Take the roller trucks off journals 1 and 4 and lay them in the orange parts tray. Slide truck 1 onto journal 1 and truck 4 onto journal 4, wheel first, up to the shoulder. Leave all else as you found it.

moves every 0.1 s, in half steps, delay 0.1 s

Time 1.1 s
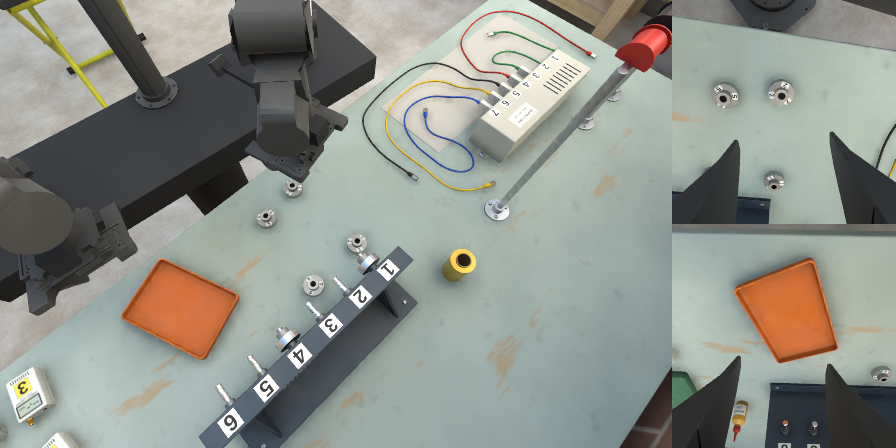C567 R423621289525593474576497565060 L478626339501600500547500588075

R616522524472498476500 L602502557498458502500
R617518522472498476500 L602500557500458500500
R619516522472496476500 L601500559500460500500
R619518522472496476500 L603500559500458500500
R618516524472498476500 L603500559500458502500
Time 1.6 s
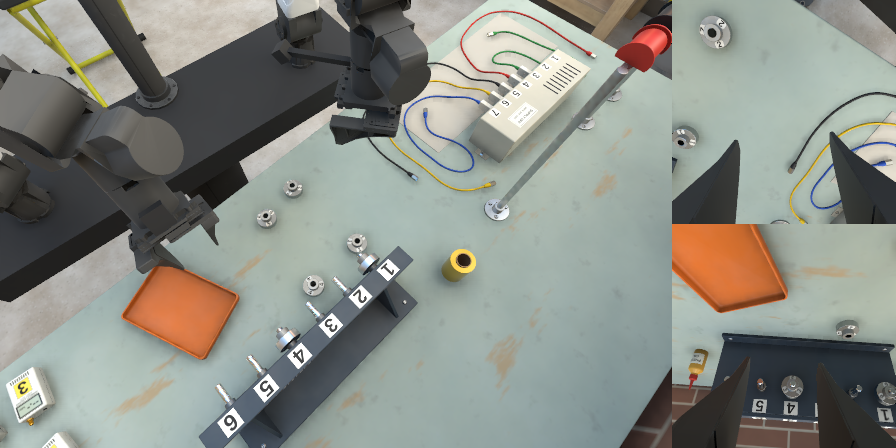C567 R452626294544577454574497567056 L504626353501600499513500599075

R620516524472498476500 L605500559500458502500
R618514526472496474500 L605500559500460502500
R616516526470496473500 L606498557500458502500
R614516524470498475500 L606498557500458502500
R613518520472498478500 L606498557500458502500
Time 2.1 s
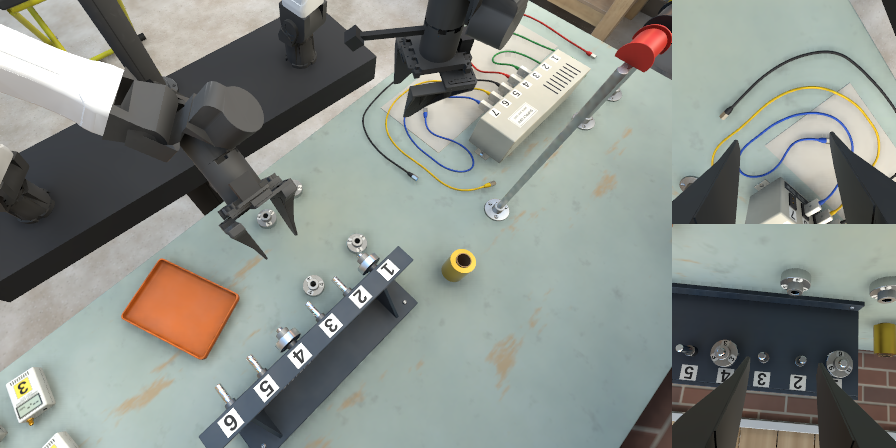C567 R481630299560552439572498569056 L531626367501600500476500597075

R601514511478498480500 L602498557500460502500
R585512497483498487500 L594500552500462502500
R561506489489498491500 L573500542500470502500
R539506491 L552500530500480500500
R519506492 L529500518500488500500
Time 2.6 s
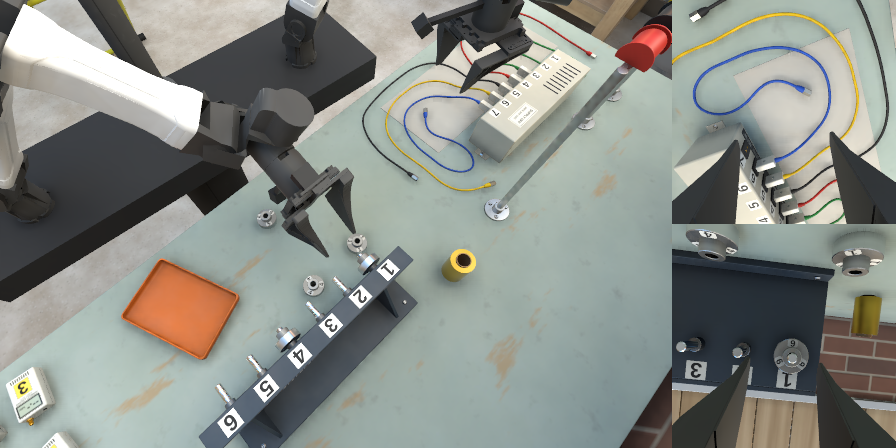C567 R502632300567533433571499570056 L553626379500600500449500586075

R509504493498500500500
hold
hold
R501506494
R505508492
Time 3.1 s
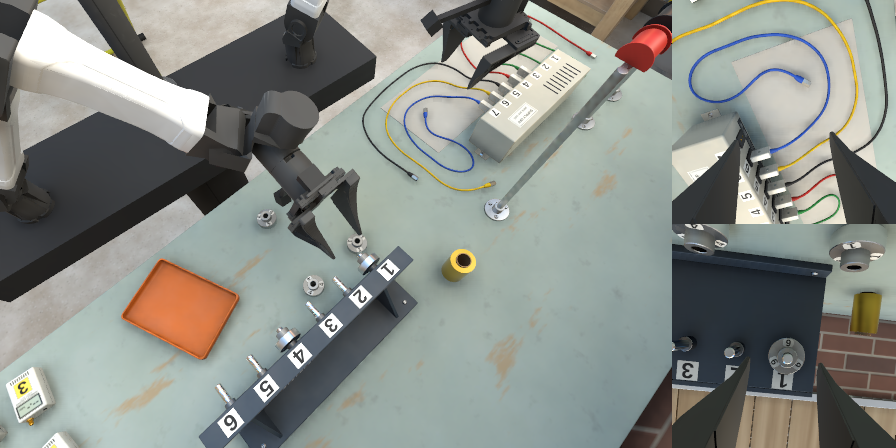C567 R503632299567532433571499571056 L556626380501600500446501584075

R511508487502500502500
R522508480
R532506475502500500500
R532506473
R528504474
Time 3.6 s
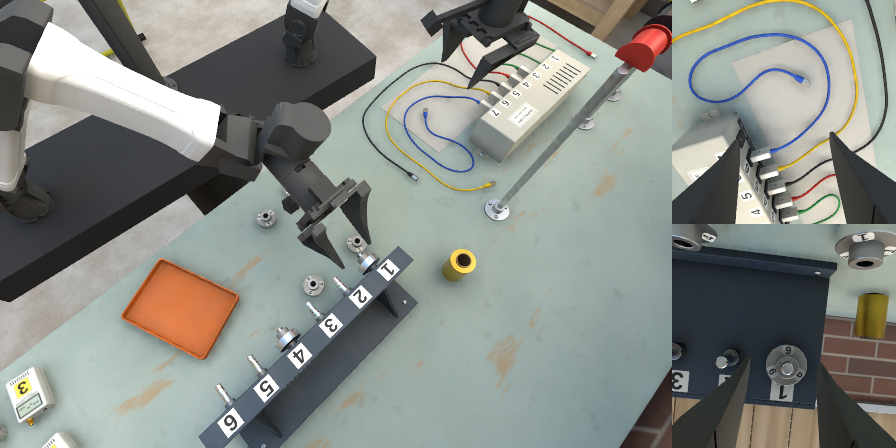C567 R508633295567533433571498570056 L556626380501600500446501584075

R520504480500500500500
R513504487
R506506495
hold
hold
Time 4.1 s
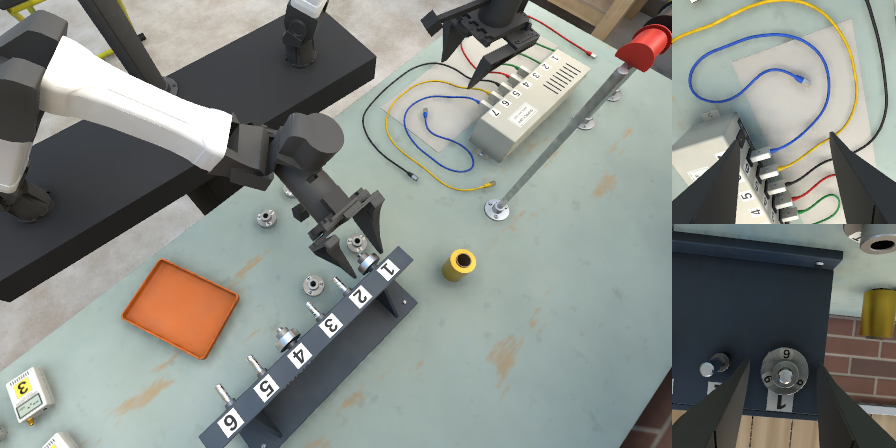C567 R512633292567533433571498570056 L556626380501600500446501584075

R500504496500500502460
R500504496500500502460
R502504498500500502460
R500506498500500502490
R500506496500500500490
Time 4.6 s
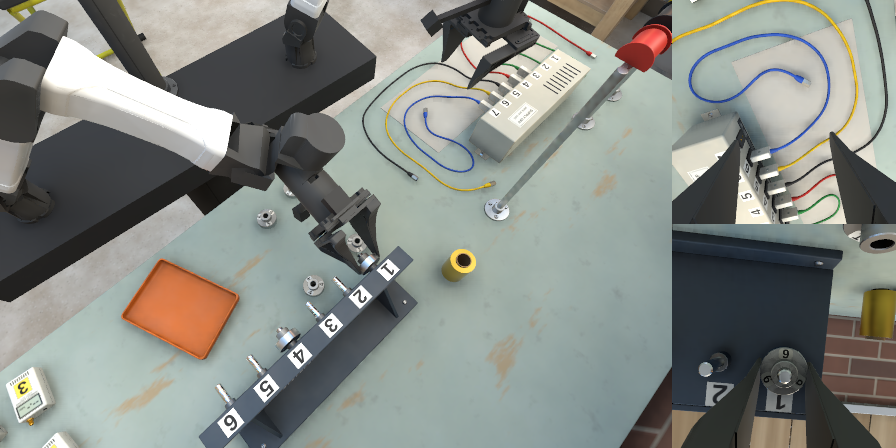C567 R512633292567533433571498570037 L556626380501600500446501584075

R500506498500500500490
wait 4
R500488504500500496500
R499474510499500492500
R491474513499502492500
R482474521
R476476526501502492500
R470478528502502494500
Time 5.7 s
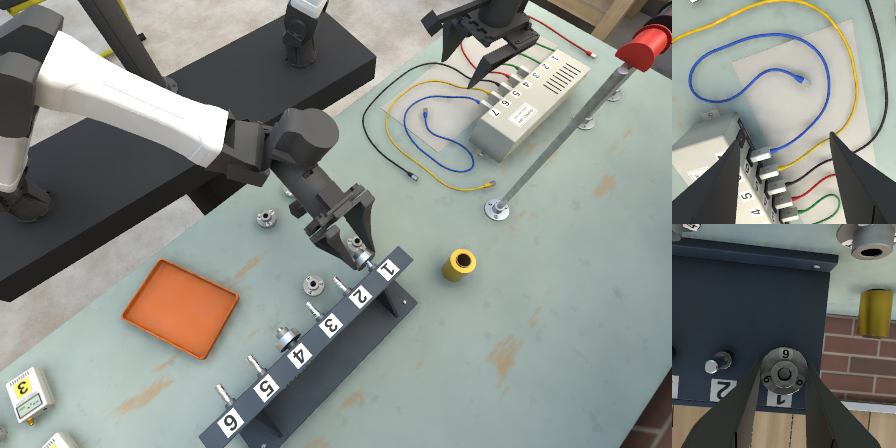C567 R510633295567532433571497570037 L556626380501600500446501584075

R462482523506502499500
R455486514512504503500
R446490499519506508500
R441492489525508512500
R441494485529508514500
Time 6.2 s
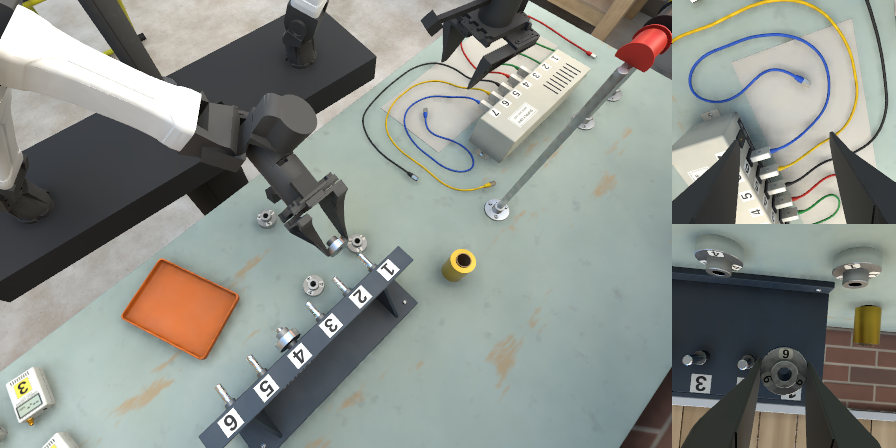C567 R498634299564542436572496569037 L556626380501600500446501584075

R439496481531508515500
R438498479533508515500
R435498480533506517500
R437496483531506517500
R439494483531506517500
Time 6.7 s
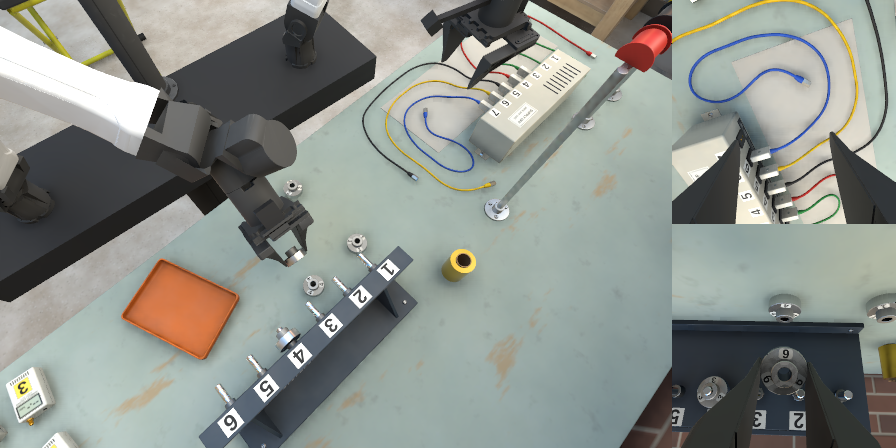C567 R481638296550569448577492563037 L556626380501600500446501584075

R439494481531508517500
R437496481533508517500
R437494481531506517500
R439496483531506517500
R439498483531506517500
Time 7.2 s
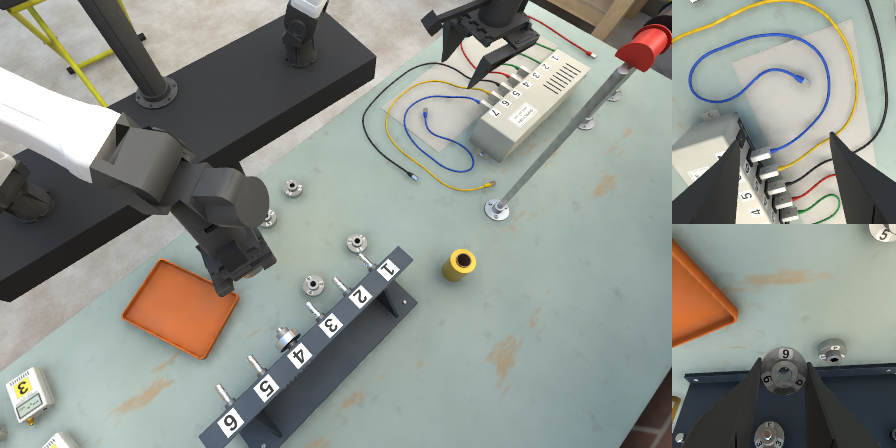C567 R463641292532589468582490556037 L556626380501600500446501584075

R435504482533506519500
R433506482532508521500
R431506484532508523500
R429506484534506521500
R429506486534506521500
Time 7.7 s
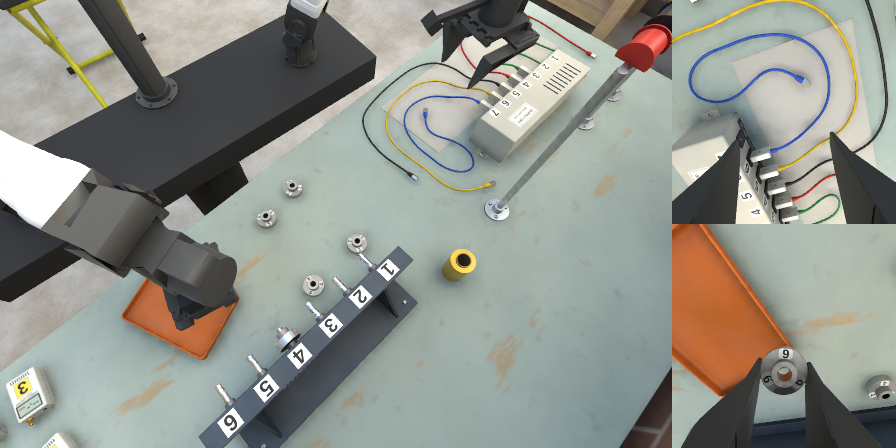C567 R446643288513599494587492549037 L556626380501600500446501584075

R429504486534508521500
R431504488534508523500
R437506489532506521500
R443510491529506516500
R456518496521504512500
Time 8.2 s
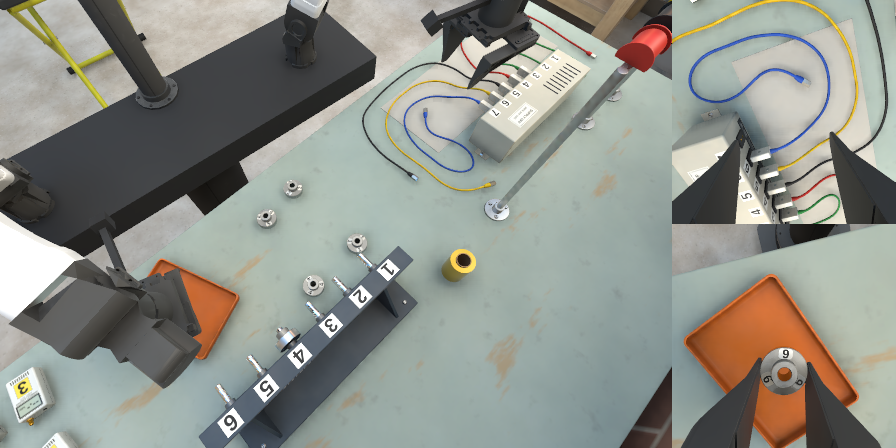C567 R428645285494597522591496542037 L556626380501600500446501584075

R470526499515504509500
R482526502
R490518505
hold
hold
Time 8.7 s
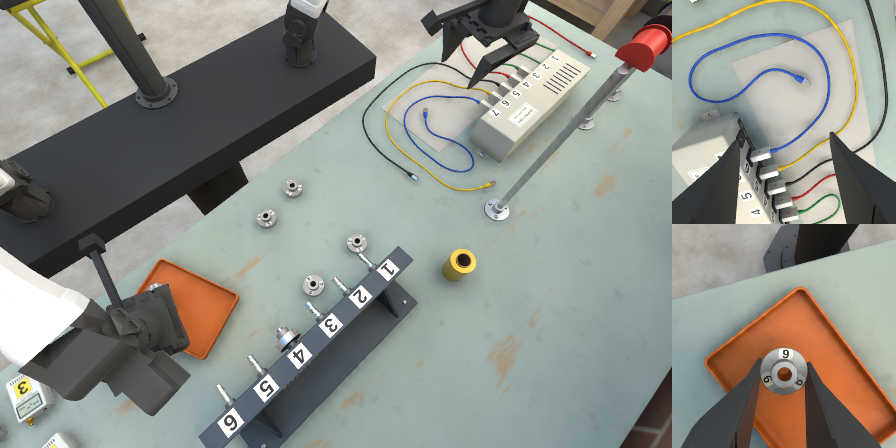C567 R422651283489594531592498539037 L556626380501600500446501584075

R498498506
hold
R496500504
R496504504506500501500
R496510506
R498518506506500501500
R498520506506500501500
